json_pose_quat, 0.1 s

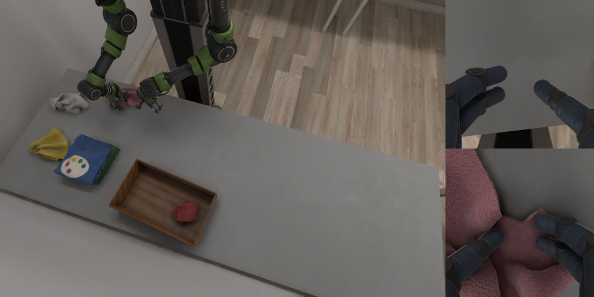R 236 -294 800, -4 1 -100, 96 -27 -4, 30, tips 0 -24 146, 12 22 146, -12 23 146. L 242 -77 862, 0 0 -100, -27 -96 0, 26, tips 0 22 146, 12 -21 147, -12 -21 147. Base. Camera 705 430 1835, -33 -9 -94, -27 96 1
{"right": {"position": [0.236, -0.294, 0.800], "rotation": [0.016, -0.797, -0.604, 0.012], "gripper": 0.030, "thumb": [0.000, -0.024, 0.146], "index": [0.012, 0.022, 0.146], "middle": [-0.012, 0.023, 0.146]}, "left": {"position": [0.242, -0.077, 0.862], "rotation": [0.000, 0.991, -0.136, -0.001], "gripper": 0.026, "thumb": [0.000, 0.022, 0.146], "index": [0.012, -0.021, 0.147], "middle": [-0.012, -0.021, 0.147]}, "base": [0.000, 0.000, 0.000]}

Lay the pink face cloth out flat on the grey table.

{"right": {"position": [0.235, -0.293, 0.798], "rotation": [0.002, -0.797, -0.604, -0.001], "index": [0.012, 0.023, 0.146], "middle": [-0.012, 0.024, 0.147]}, "left": {"thumb": [0.000, 0.023, 0.146]}}
